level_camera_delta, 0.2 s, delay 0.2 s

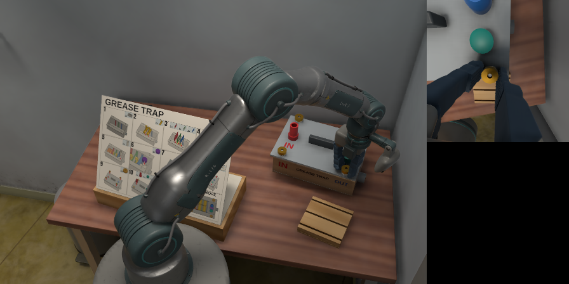R 345 1059 882, 0 100 0, 71 0 -70, 27. Base. Camera 1197, -4 72 69, 100 6 0

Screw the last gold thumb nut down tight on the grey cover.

R505500501500466500515 B500500500
